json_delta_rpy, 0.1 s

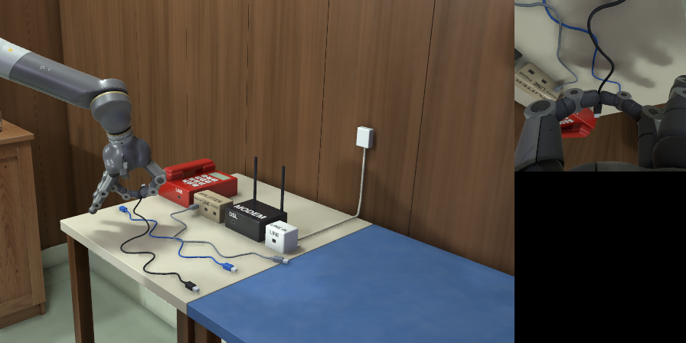R 628 118 865, 34 8 -94, -67 72 -18, 0, tips 0 -13 158, 30 118 163, 0 8 161, -30 115 165. Base. Camera -274 -1014 1409, 73 61 -31, 65 -76 3

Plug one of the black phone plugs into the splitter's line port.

{"arm": {"position": {"x": 6.0, "y": -5.8, "z": -1.0}, "rotation": {"roll": 1.3, "pitch": 0.8, "yaw": -3.9}}}
